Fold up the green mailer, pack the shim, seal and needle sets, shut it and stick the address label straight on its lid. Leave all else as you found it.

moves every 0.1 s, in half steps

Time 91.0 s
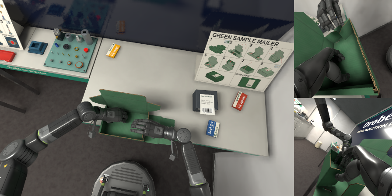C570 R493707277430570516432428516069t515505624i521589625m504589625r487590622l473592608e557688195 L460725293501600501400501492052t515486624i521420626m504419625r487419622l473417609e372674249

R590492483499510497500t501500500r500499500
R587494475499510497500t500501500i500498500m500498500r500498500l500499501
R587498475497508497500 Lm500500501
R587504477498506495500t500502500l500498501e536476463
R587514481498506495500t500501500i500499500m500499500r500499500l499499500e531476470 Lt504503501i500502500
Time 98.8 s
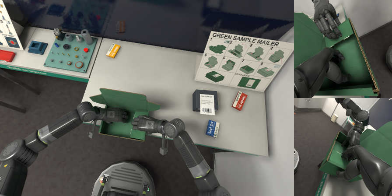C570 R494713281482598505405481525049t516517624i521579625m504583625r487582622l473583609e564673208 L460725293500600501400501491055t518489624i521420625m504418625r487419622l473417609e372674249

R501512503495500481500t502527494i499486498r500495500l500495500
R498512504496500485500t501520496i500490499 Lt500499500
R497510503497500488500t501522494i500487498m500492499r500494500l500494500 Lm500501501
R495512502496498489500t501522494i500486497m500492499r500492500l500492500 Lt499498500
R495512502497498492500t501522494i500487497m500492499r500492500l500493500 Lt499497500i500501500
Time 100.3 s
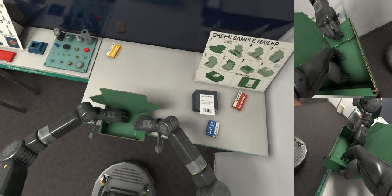C570 R495717281496600501403496524035t515522624i521571625m504574625r487569622l473571609e562671212 L459725293500600501400500491055t517488625i520419625m504418625r487419622l473417609e372674249

R501534512498494495500t500504500i500499500l500499500 Lt496493500
R503536512498492495500t501510498i500495499m500498499r500498499l500498500 Lt495493500
R503524508497494497500t502522494i500490498m500495499r500496499 Lt496493500i501502500m500505500
R503510503t503531489i499484496m500492498r500495499 Lm500506500
R504502502500500500500t503533487i499484495m500492498r500495499
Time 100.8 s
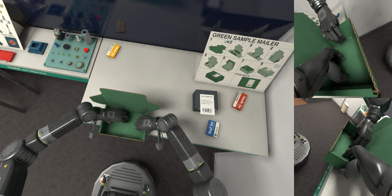C570 R497723282500600500402500520024t516528623i521567625m504569624r487567621l473570609e559672215 L460725293500600501400500491051t513485625i521420626m504419626r487419622l473417609e372674249

Rt503532487i499482495m500492498r501494499l500499500
R501500503t503531487i499482494m500492498l500497500 Lt499497500
R501498503t503531487i499482494r501494498l500496500
R502498501t503532487i500482494m501492498r500494498l500495500e506492501 Lt500498500i501501500
R501496503i500483494m501493498l500496500
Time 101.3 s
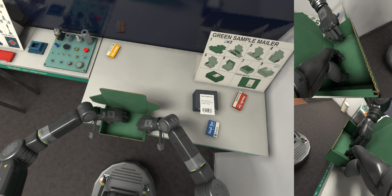C570 R499723282501600500402501520008t516538622i521560623m504562623r488562620l473565609e560671214 L460725293500600501400500491049t513485625i521421625m504421625r487419622l473417609e372674249

R498494504i500484494m501493498l500497500 Lt501499499m500503500
R495490502t502525488i499485495m500494499r500499501l500497500 Li501500500
Ri499484494l500497500 Lm500499500
Rt502526488i499483494m500493498r500498500l500497500 Lt503499500i500499500m500498500
Rt503527487i499482493m500493497r500497499l500497500 Lm500498500
Rt503528486m500492497r500497499 Lt504500501m500497501
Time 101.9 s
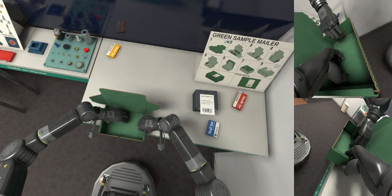C570 R499723282500600500402500520004t516539622i521557624m504559624r488560620l473560610e561671214 L459725293500600501400500491048t513484623i522420625m504423625r487419622l473417609e372674249

Rt503529486 Lt504501501i500500501m500497501
Lm500496501
Ri499482492r500497499l500497499 Lt505502501i499500501
Lm500496501
Lt506503501m500496501
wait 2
Rt502520492i501488496m500495498r500498499l501499500 Lt507504501m499496501
Rt500505498i500497499m500499499r500499500l500499500 Li498499501
Rt500499500i500501500m500501500r500501500l500501500 Lt508505501
Rt500499500i499502500m500502500r500502500l500502500 Lm500496501
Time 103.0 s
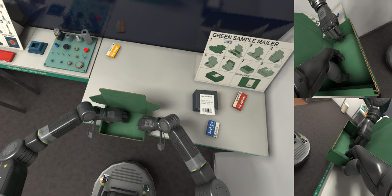C570 R499722282500600500402500520008t515536624i519558625m504559624r487560620l472559609e561671214 L459725293500600501400501492051t516486624i521421626m503419625r487419622l473417609e372674249

Rt500499499i499502500m500502500r500503500l500503500 Lt506504501
Rt500500499i499502500m500503500r500503500l500503500
Rt500498499i500503500m500503500r500503500l500504500 Li499498500
Ri500502500m500501500r500501500 Lt502502500
R499488502 Lt501501500
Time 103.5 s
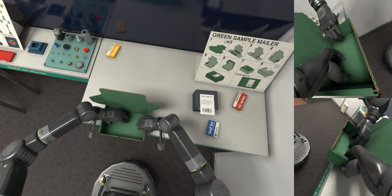C570 R499722282500600500402500520013t515534623i519562625m504563624r487564620l472564609e561670214 L459725293500600501400500492054t519488625i521420626m504418625r487419622l473417609e372674249

R499450502t500497501i501501500m500500501l500503500 Lt500501500m501498500
R499418502501500503500t500497501i501502500m500501501r500501501 Lt499500500m501499500
R498422504504502511500t500497501i502502501m500502501
R496446505506504520500t500498501i501502501r500501501 Lt498500500
R495472507510504528500r500501500 Lt498500500i500498500
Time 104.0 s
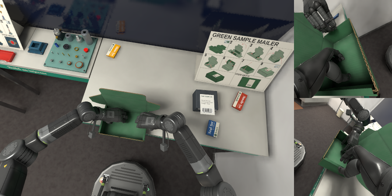C570 R498706282492600503403492521019t515530624i521564625m504564625r487564621l472567609e564667213 L459725293500600501400500491054t518488625i520420625m504418625r487419622l473417609e372674249

R497488507512504533500 Lt497499500
R496494509512504533500 Lm500501500
R496496509512506533500 Lt496499500m500501501
R494496508513506534500
R494496508513506534500 Lt495498500m500502501
